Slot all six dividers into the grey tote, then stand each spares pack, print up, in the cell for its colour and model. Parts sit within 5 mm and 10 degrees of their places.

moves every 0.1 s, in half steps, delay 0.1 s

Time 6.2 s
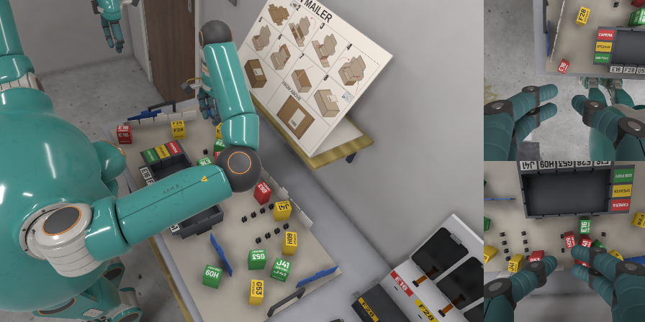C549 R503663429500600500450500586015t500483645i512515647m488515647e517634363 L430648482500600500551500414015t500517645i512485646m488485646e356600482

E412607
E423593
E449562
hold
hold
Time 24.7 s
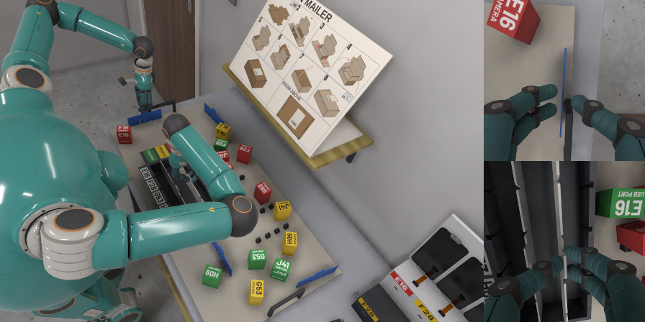C549 R487724423512599506585487550000t500492644i512507646m488507646e519668356 L435724504488599492451501587014t500516645i512485646m488485646e371642510

hold
hold
R500510500 L503500499
R500522500 L506504501
R500528500 L508512502501500498500
R500526500 L506520501
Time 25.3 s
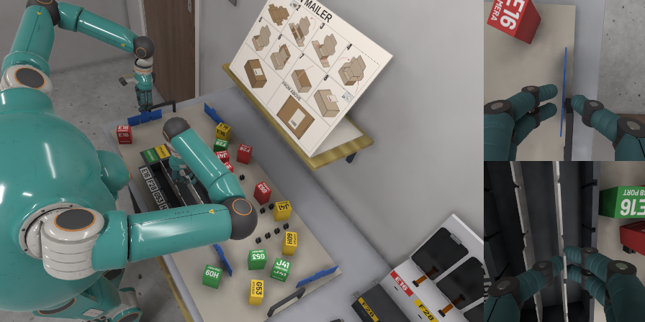C549 R487726423512599507585487550000t500492644i512507646m488507646e519670356 L435724504488599492451501587014t500516645i512485646m488485646e371642510

R500520500 L504526500
R500512500t500507497i500494497m500494497 L502528501t500497500i500504500m500504500
Rt500502499i500498499m500498499 L500524500t500496500
Rt500499500i500501500m500501500 L500516500i500504500m500504500
R500498500t500498500i500502500m500502500 L500508500t500496500i500504500m500505500
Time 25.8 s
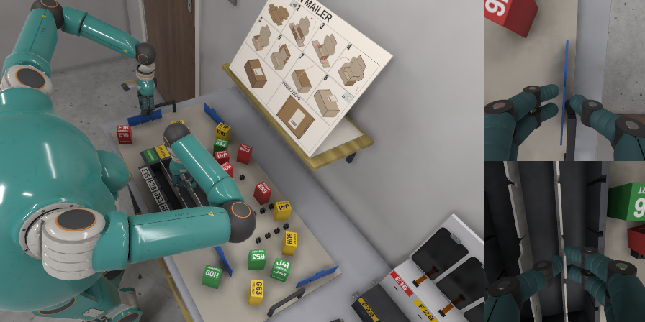C549 R486731423512599507585487550000t500492644i512507646m488507646e519673355 L436730504489599493451501587010t500514645i512487646m488487646e373645510

R500494500t500497500i500503500m500503500 Lt500496500i500504500
R501482498t500496500i500504500m500504500 Li500504500m500505500
R504468493t500495500i500506500m500506500 Lt500496500i500505500m500505500
R513456475499500502500 Lt500501500i500505500m500505500
R523452453498500503500t500497501i500504501m500504501 L500498500t500497499i500502499m500502499
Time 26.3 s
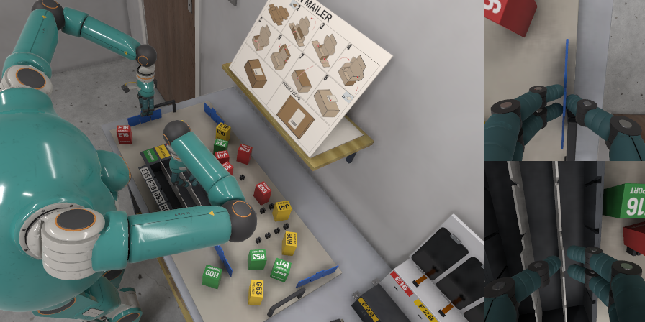C549 R487727422512599507585486550008t500487645i512512646m488512646e519671355 L436731504489599493451501587000t500509645i512492647m488492647e373645511

R539468428497502505500 L500484500t500491496i500505497m500505497
R550486404496502507500e525480392 L501466498t500486494i500507496m500507496
R556498391496500507500e519480374 L501436498t500488494m500508496
R558500388496500507500e506478369 L501416498t500488494i500509496m500509496
R559504389494502506500 L501422498500504500500
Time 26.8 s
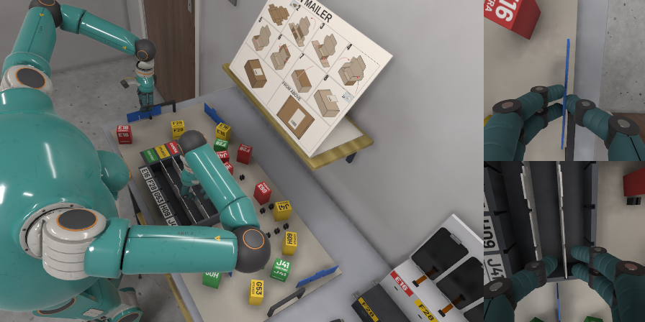C549 R496720404508600505586491550015t500484646i512515647m488515647e525665332 L436726504489599493451501587000t500508645i512493646m488493646e372643510

R558510390494502506500 L501442494500508500500t500489495
R554518397495500509500 L510472480499524502500
R548520408496500507500 L520490466497546501500
R538518432 L529500447498568499500
R523512458496502502500 L536500435498584499500e551508507
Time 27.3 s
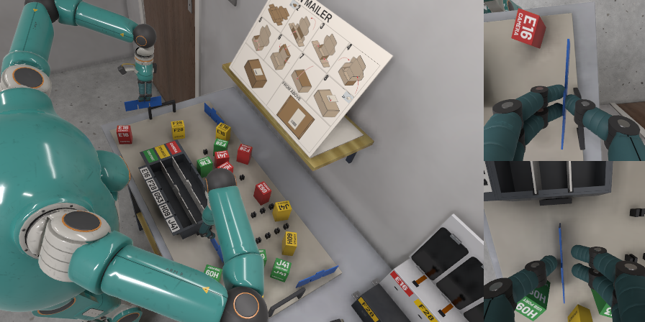C549 R512723373501600501587499549015t500484646i512515647m488515647e520659299 L438711500488599494469501595000t500508645i512493646m488493646e372639510

R511506481 L538500429500594500500
L539502428499596502500
L539500428497594501500
L539500428497594501500
L539500428497596501500e572512492
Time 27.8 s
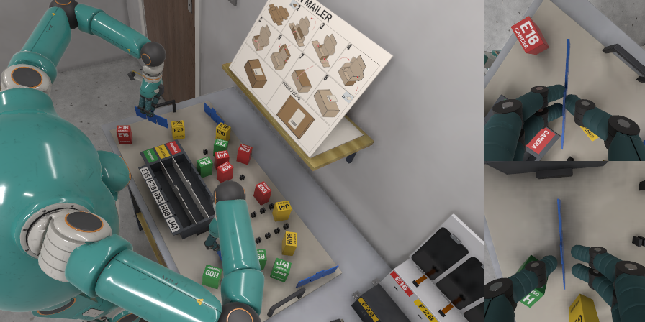C549 R515725367499600499587501549015t500484646i512515647m488515647e518658294 L448711482488599505550502587000t500508645i512493646m488493646e388643511

L539500428499596502500e574510488
L539500428500596500500e576510485
L537504426499594502500e576512482
L538500429499594502500
L539498430500596500500
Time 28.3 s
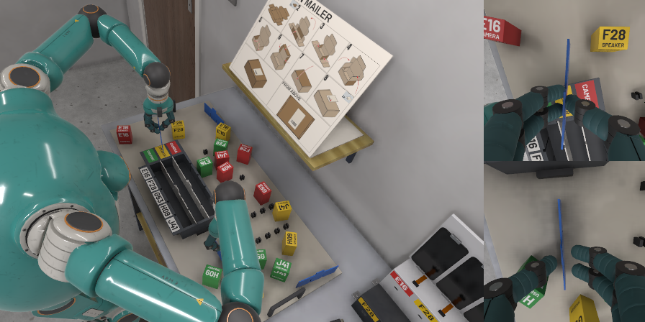C549 R515725367499600499587501549015t500484646i512515647m488515647e518658294 L458712462495599513599503516000t500508645i512493646m488493646e409646508

L536506428501596503500
L536510428501594503500
L535518433502588501500e559510468
L532522442502580501500
L523520458500560500500
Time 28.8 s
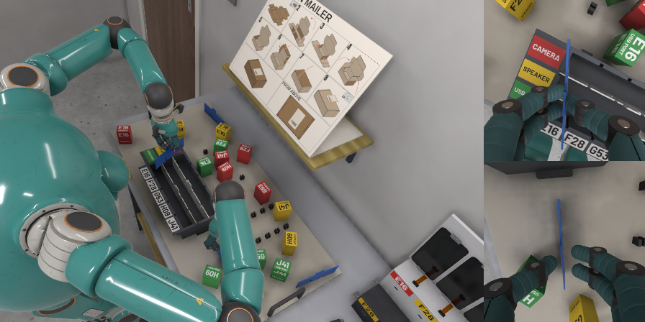C549 R515725367500600499587501549015t500484646i512515647m488515647e518657294 L468713443506599514576505435000t500508645i512493646m488493646e427649499

L514514473500536500500
L507506488500518500500
hold
hold
hold
